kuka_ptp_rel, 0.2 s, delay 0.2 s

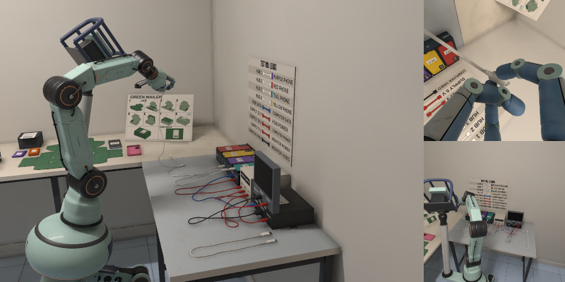R joints -35 -28 101 19 47 -32, 341 271 409, 45 68 -58, 32 48 82, 20, tips 0 28 101, 13 4 133, -12 1 132. Torso joints 74. Base. Camera 133 -1500 710, 22 93 -30, 97 -24 -2

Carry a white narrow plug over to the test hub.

PTP_REL {A1 3.18, A2 0.22, A3 1.57, A4 -2.69, A5 1.92, A6 2.35}
GRIP(5.2)
